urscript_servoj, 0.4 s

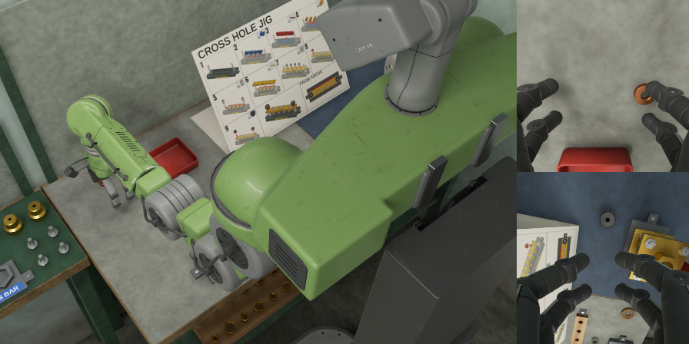R joints 36 10 84 23 112 157 -117, 474 -482 225, 0 0 -100, -97 -24 0, 24, tips 18 -20 146, 18 20 147, -18 20 146, -18 -20 147. L joints 3 23 37 36 140 118 -43, 619 229 35, 0 0 -100, 100 0 0, 84, tips 19 49 147, 18 -51 147, -18 -51 147, -18 50 146. Torso joints 771. Base. Camera -265 485 1210, 47 -38 -79, -62 -79 1
servoj([0.6268, 0.1668, 1.4642, 0.3940, 1.9571, 2.7372, -2.0498]) # right
rq_move(207) # right
set_thumb([0.018, -0.020, 0.146]) # right
set_index([0.018, 0.020, 0.147]) # right
set_middle([-0.018, 0.020, 0.146]) # right
set_ring([-0.018, -0.020, 0.147]) # right
servoj([0.0594, 0.4031, 0.6473, 0.6314, 2.4415, 2.0672, -0.7585]) # left
rq_move(85) # left
set_thumb([0.019, 0.049, 0.147]) # left
set_index([0.018, -0.051, 0.147]) # left
set_middle([-0.018, -0.051, 0.147]) # left
set_ring([-0.018, 0.050, 0.146]) # left
set_torso([0.771])
set_base([0.000, 0.000, 0.0000])

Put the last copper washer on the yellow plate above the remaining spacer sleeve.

servoj([0.6266, 0.1678, 1.4629, 0.3941, 1.9573, 2.7368, -2.0493]) # right
servoj([0.0564, 0.4236, 0.6441, 0.6200, 2.4355, 2.0770, -0.7600]) # left
rq_move(138) # left
set_thumb([0.019, 0.041, 0.143]) # left
set_index([0.018, -0.031, 0.131]) # left
set_middle([-0.018, -0.030, 0.131]) # left
set_ring([-0.018, 0.030, 0.131]) # left
set_base([0.000, 0.000, 0.0002])
